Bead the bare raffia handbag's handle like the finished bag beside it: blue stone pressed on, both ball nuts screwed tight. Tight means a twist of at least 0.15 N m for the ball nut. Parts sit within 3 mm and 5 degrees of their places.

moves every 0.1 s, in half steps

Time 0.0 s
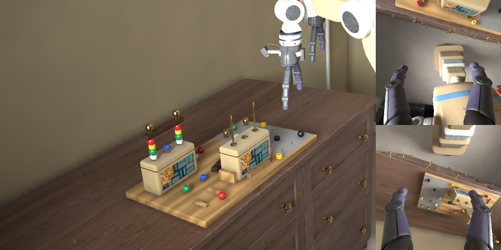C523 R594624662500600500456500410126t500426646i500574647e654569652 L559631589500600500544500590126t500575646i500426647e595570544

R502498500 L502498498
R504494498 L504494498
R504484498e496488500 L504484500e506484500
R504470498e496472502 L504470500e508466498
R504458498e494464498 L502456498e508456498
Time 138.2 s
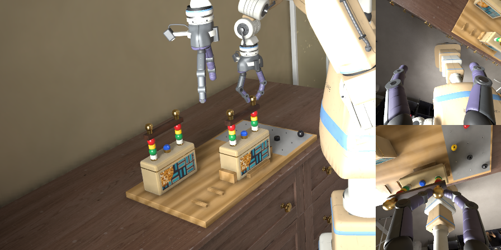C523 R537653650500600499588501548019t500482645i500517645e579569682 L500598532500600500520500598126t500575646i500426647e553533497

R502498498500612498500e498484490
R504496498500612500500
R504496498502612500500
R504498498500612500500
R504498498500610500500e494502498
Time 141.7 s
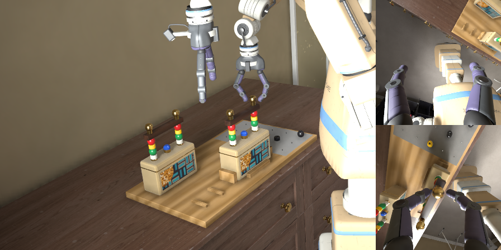C523 R537653650500600500597500477032t500475646i500524646e579565680 L500598533500600500520500598126t500575646i500426647e553533497

R502496496500380500500e498492494
R502496498500382500500
R502496498500382500500
R502498498500382500500e498494496
R502498498500380500500e496502500
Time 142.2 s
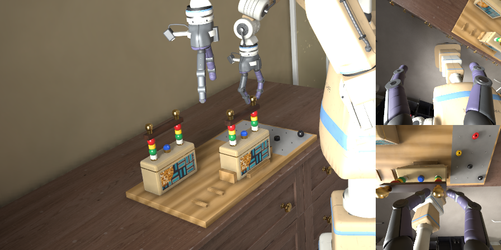C523 R537653650501600500563500577032t500475646i500524646e579563679 L500598532500600500520500598126t500575646i500426647e553533497

R502496496500382500500
R502496498500380500500
R502498498500384500500
R502498496500384500500
R502496496500390500500t500506500i500494500
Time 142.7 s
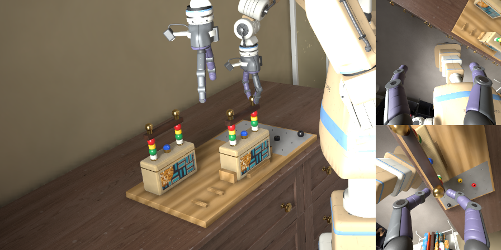C523 R537653650500600500459500591032t500475646i500524646e579564679 L500598532500600500520500598126t500575646i500426647e553533497

R502496498500428500500t500512500i500488500
R502498498500470500500
Rt500504498i500494498
Rt500509495i500486493
Rt500515493i500477489
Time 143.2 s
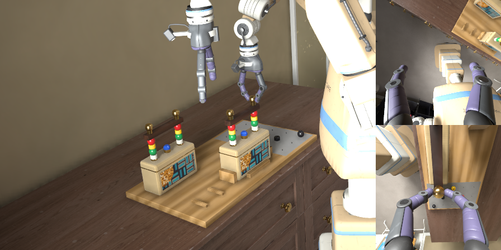C523 R537653650500600500431500573020t500482646i500519647e579564679 L500598532500600500520500598126t500575646i500426647e553533497

Rt500516493
R502496498500508500500t500516493i500477490
R502496498500550500500e498496498
R502496498500594500500
R502496496500612500500
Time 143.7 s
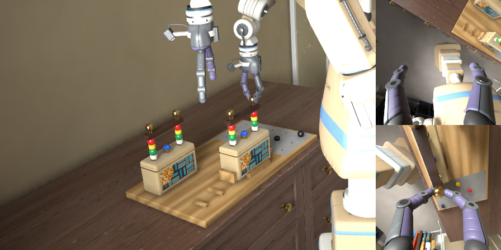C523 R537653650501600500462500592019t500482646i500518646e579564679 L500598532500600500520500598126t500575646i500426647e553533497

R502496498500616500500
R502496498500620500500e498504500
R502496496502620500500
R502496496502616500500
R502496498500620500500
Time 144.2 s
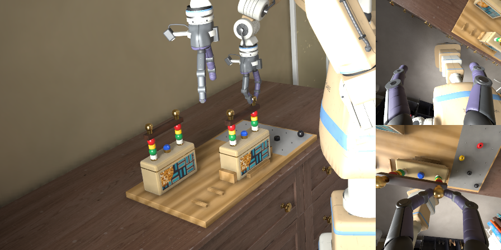C523 R537653650500600500565500576019t500483645i500518646e579566680 L500598532500600500520500598126t500575646i500426647e553533497

R502496498500618500500e498502502
R502496498502618500500
R502496496502618500500
R502496496500616500500
R502496498500618500500e498502500
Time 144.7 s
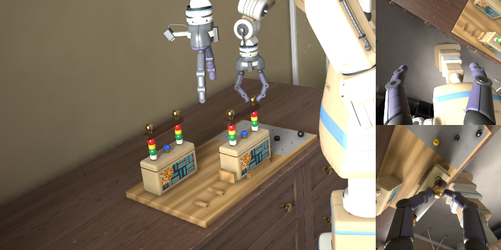C523 R537653650500600500597500476019t500483645i500518646e579568681 L500598532500600500520500598126t500575646i500426647e553533497

R502496498500620500500
R502496496502618500500
R502496496500618500500
R502496496500616500500e498502500
R502496496500618500500e498494494
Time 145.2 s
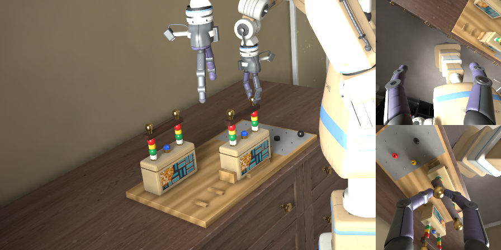C523 R537653650500600500521500402019t500483645i500518646e578569681 L500598533500600500520500598126t500575646i500426647e553533497

R502496496500618500500e498488492
R502496496500616500500
R500496496500618500500
R500496498500618500500e496502498
R502496498500620500500
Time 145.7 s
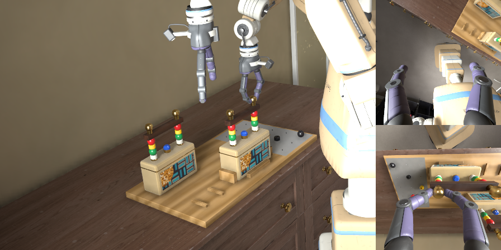C523 R537653650500600500429500429019t500482646i500518646e578568681 L500598532500600500520500598126t500575646i500426647e553533497

R502496498500616500500
R502496498500618500500e496504500
R502496496500610500500t500512495i500483493
R502496496502574500500t500504499i500494498
R502496496500522500500t500499500i500501500
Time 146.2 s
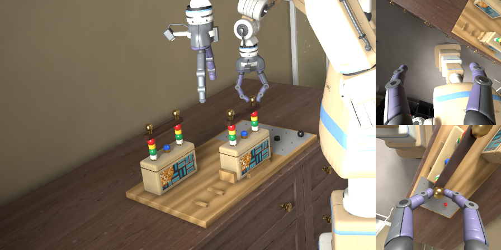C523 R537653650501600500404501529020t500482646i500518646e578569681 L500598533500600500520500598126t500575646i500426647e553533497

R502496496500458500500t500497500i500503500
R502496498500408500500t500495500i500504500
R502496498500386500500e500492496
R502496498500384500500
R502496498500380500500t500498500i500502500
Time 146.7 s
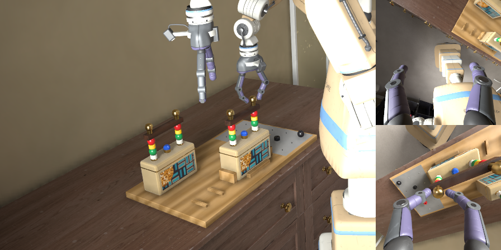C523 R537653650500600500411500454029t500476646i500522646e578568681 L500598532500600500520500598126t500575646i500426647e553533497

R502498498500382500500e500494496
R502498496500384500500
R502496496500382500500
R502496496500384500500e498494496
R502498498500382500500i500501500
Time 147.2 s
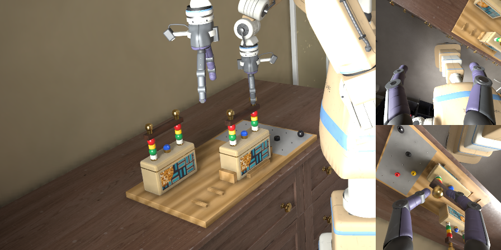C523 R537653650500600500491500400032t500475646i500524646e579566680 L500598532500600500520500598126t500575646i500426647e553533497

R502498498500382502500
R502496498500384500500e500492496
R502496498500384500500
R500496496500384500500
R502498498500380500500e498494494
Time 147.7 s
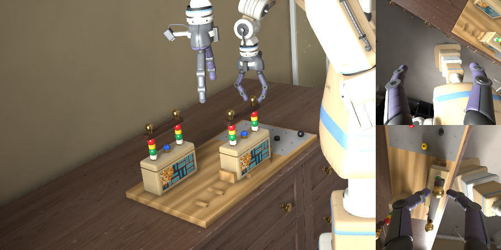C523 R537653650500600500590500457033t500475646i500525646e579565680 L500598532500600500520500598126t500575646i500426647e553533497

R502498498500380500500
R502496496500382502500
R502496496500382502500e500492496
R502496498500380500500
R502496498500380500500e494504500
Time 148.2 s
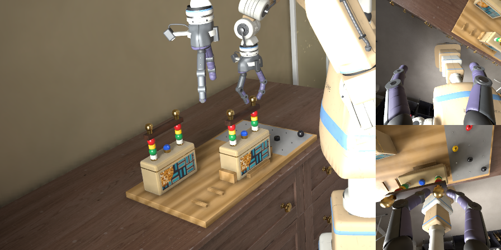C523 R537653650500600500578500563033t500475646i500525646e579563679 L500597533500600500520500598126t500575646i500426647e553533497

R502498498500384500500
R502498498500382500500
R502496498500384500500
R502496496500382500500
R502498496500380500500
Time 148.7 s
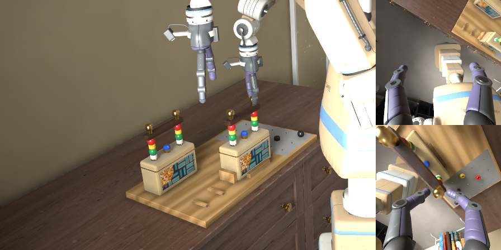C523 R537653650501600500479500598033t500475646i500525646e579564679 L500598532500600500520500598126t500575646i500426647e553533497

R502498498500390500500t500506500i500495500e500492494
R502496498500428500500t500512500i500489500
R502496498500470500500i500489500
Rt500501499i500498499
R502498498t500506496i500490495
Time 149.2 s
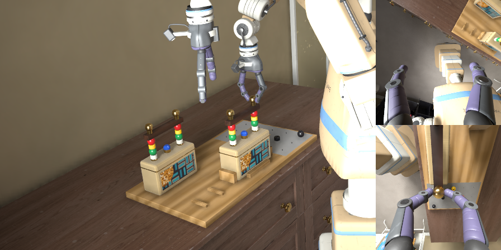C523 R537653650501600500430500572021t500482647i500519647e579563678 L500598532500600500520500598126t500575646i500426647e553533497

Rt500512493i500481491
Rt500515494i500479491
R502496498500508500500t500516494i500479491
R502494498500548500500
R502496498500592502500
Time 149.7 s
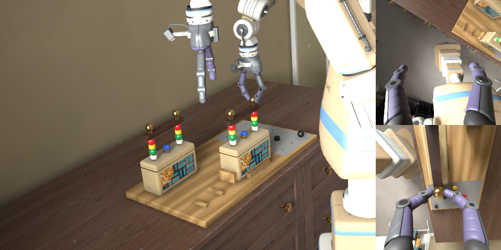C523 R537653650501600500442501581019t500482645i500518645e579563679 L500598532500600500520500598126t500575646i500426647e553533497

R502496498500616502500
R502496498500620500500e496502500
R502496498500618498500
R502496498502620500500
R502496498502618500500
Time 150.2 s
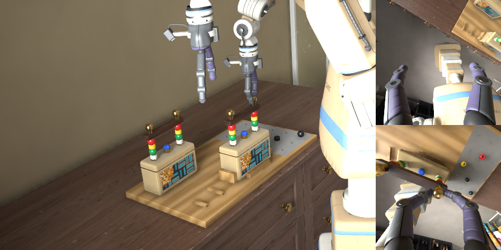C523 R537653650500600500547500588019t500482645i500518645e579565680 L500598532500600500520500598126t500575646i500426647e553533497

R502496498500616500500e498502500
R502496496500618500500
R504496496502620500500
R504496496500618500500
R502496498500616500500e498504500
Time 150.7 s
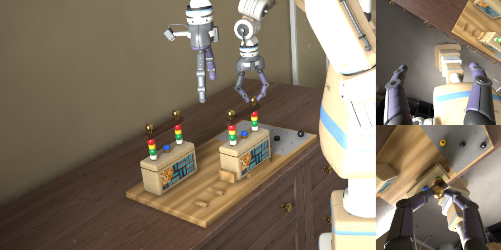C523 R537653650500600500600500498019t500482645i500518645e579567681 L500598533500600500520500598126t500575646i500426647e553533497

R502496498500618500500
R502496496500618500500
R502496496500618500500e494502500
R502496496500620500500
R502496496500620500500
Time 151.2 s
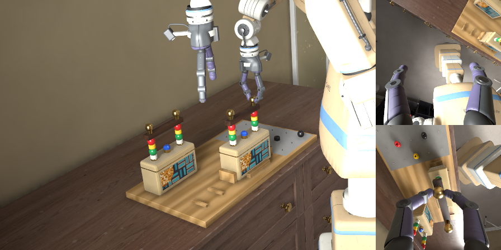C523 R537653650499600500543500410019t500482645i500518645e579568681 L500597533500600500520500598126t500575646i500426647e553533496

R502496496500620500500
R502496496500618500500e496498496
R502496496500618500500e498486490
R502496496500620500500
R500496496500618500500e498498498
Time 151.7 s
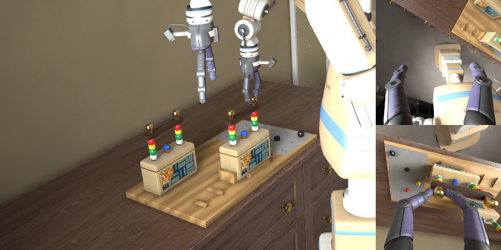C523 R538653650500600501438500421019t500482645i500518645e578568681 L500598532500600500520500598126t500575646i500426647e553533497

R500496496500618500500
R500496496500618500500
R502496498500620500500e498504502
R502496498500610502500t500512496i500484494
R502496496500572502500t500504499i500494499
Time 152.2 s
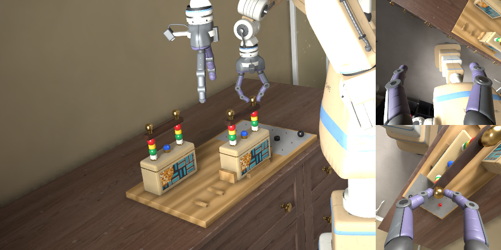C523 R537653650500600500402500518019t500482646i500518646e578568681 L500598532500600500520500598126t500575646i500426647e553533497

R502496498500524500500t500499500i500501500
R502496498500458500500t500497500i500503500
R502496498500408500500t500496500i500504500e498494496
R502496498500386500500
R502498496500382500500t500497500
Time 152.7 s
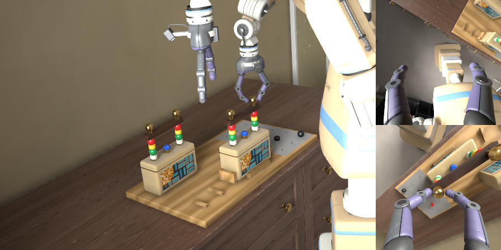C523 R537653650500600500401500485027t500478646i500522646e578568681 L500598532500600500520500598126t500575646i500426647e553533497

R502498496500382500500e498494494
R502496498500382500500t500498500i500501500
R502496498500382500500i500502500
R502498498500380500500e498494496
R502498498500384500500
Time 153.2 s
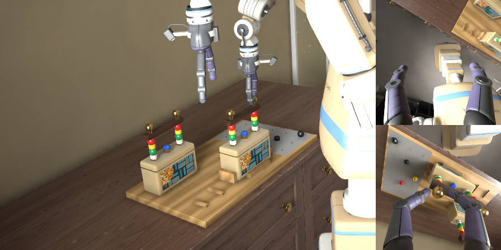C523 R537653650500600500469500405032t500475646i500524646e579567680 L500598532500600500520500598126t500575646i500426647e553533497

R502496498500382502500
R502496498500380502500e500492496
R502496498502382500500
R502496496502382500500
R502498496500384500500
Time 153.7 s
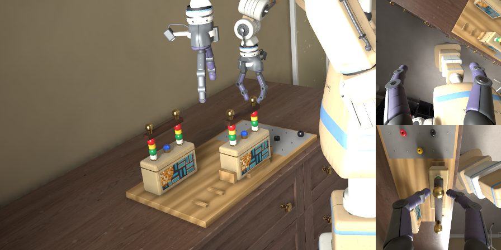C523 R537653650500600500579500438033t500475646i500525646e579565680 L500598532500600500520500598126t500575646i500426647e553533497

R502498498500380500500e500494496
R502496498500380500500
R502496496500382500500
R502498498500384500500e498492494
R502498498500382500500e498502500
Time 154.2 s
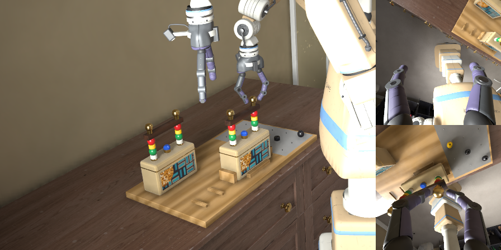C523 R537653650500600500590500544033t500475646i500525646e579563679 L500598532500600500520500598126t500575646i500426647e553533497

R502496496500382500500
R502496498500382500500
R502496498500384500500
R502496498500380500500
R502498496500380500500
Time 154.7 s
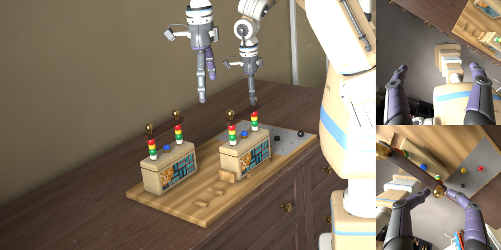C523 R537653650501600500512500599033t500475646i500525646e579564679 L500598533500600500520500598126t500575646i500426647e553533497

R502498496500384500500e498492494
R502498498500390500500t500506500i500495500
R502496498500430500500t500512500i500489500
R502496498500470500500i500489500
R502496498500492500500t500501499i500499499
